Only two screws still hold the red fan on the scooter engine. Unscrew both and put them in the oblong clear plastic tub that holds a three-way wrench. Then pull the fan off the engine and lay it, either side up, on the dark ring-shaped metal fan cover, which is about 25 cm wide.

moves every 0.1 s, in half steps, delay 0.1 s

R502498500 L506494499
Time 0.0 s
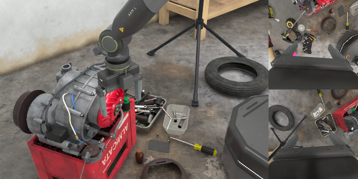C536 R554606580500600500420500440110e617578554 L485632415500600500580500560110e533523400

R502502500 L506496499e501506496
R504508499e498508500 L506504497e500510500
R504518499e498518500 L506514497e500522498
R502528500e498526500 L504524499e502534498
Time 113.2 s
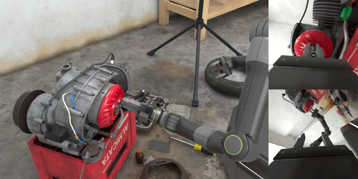C536 R595700567437477426538574444059e669674560 L480677479410481539480598501018e575666404

L500502500441488525500
L502498500485496506500
L502494500538508484500
L502492500582516466500
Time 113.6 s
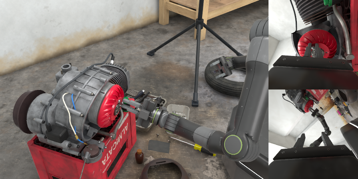C536 R595700567437477426538574444059e669674560 L480678479410481540468590471013e575666404

L502490500601520457500
L502490498603522456500
L501490496603522456500
L501492496595520460510
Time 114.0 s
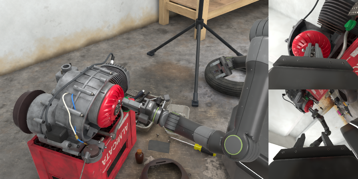C536 R595700567437477426538574444059e669674560 L481676479410480539500590544013e575666404

L499494496557512475506
L500496498512502496500
L500500502460490518500
L501502504420482534500
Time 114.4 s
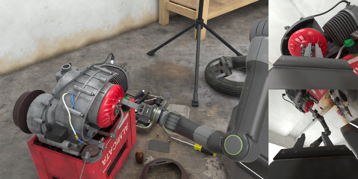C536 R595700567437477426538574444059e669674560 L480676478410480539513572568017e575665403

L503504504401480543500
L502506502397480544500
L500506500399478543500
L498506500407480540489
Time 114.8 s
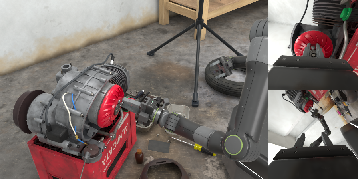C536 R595700567437477426538574444059e669674560 L480677479410481540480598501019e575666404

L500502500441488525500
L500500500485496506500
L502496500538508484500
L502492502582518466495
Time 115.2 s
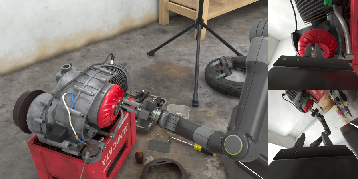C536 R595700567437477426538574444059e669674560 L480678479410481539468590471012e575666405

L502490500599522457504
L502490498603522456500
L502490498603522456500
L501490496595520460510
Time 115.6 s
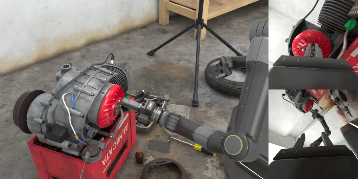C536 R595700567437477426538574444059e669674560 L480676478410480539500590545012e575666404

L500494498557512475507
L500496500512502496500
L502500502460492518500
L503504504420484534500
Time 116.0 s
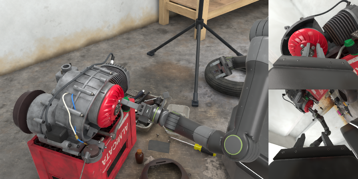C536 R595700567437477426538574444059e669674560 L480676478410480539513572568022e575665403

L501504504401480543500
L500504502400478545500
L500506500399478543500
L500506500407480540489
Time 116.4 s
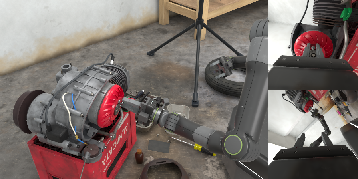C536 R595700567437477426538574444059e669674560 L480677479410480539479598502019e575666404

L500502500441488525500
L500500500485496506500
L502496500538508484500
L502492500582518466495
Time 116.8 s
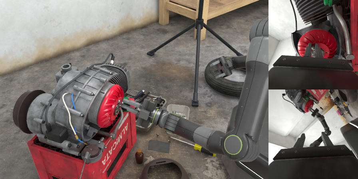C536 R595700567437477426538574444059e669674560 L480678479410481539468590471012e575666405

L502490500599522457500
L502490498603522456504
L501490496603522456500
L501492496595520460510
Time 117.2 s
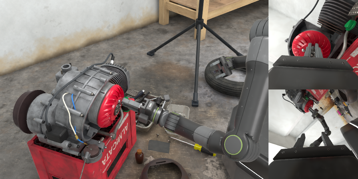C536 R595700567437477426538574444059e669674560 L480676478410480539500590544012e575666404

L501494496557512475507
L500496500512502496500
L500500502460490518500
L503502504420482534500
